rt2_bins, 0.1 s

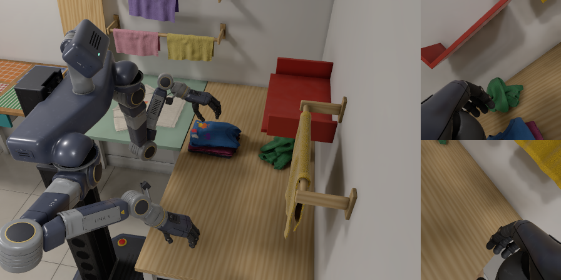R 369 -230 952, 0 0 -100, 94 35 0, 46, tips 15 17 124, 21 77 126, 4 78 125, -13 78 122, -28 80 109. L 363 353 998, 38 0 -92, -92 1 -38, 50, tips 15 -14 125, 21 -79 125, 4 -80 125, -13 -80 121, -28 -82 109. Base. Camera 591 -945 1982, -13 75 -64, 99 17 0

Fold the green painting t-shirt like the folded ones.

0 128 128 128 128 128 128 133 128 128 128 128 128 128 128 128 128 128 128 128 128 128 128 136 125 129 128 128 128 120 128 128 128 128 128 128 128 128 128 128 128 128 128 128 128 128 128 128
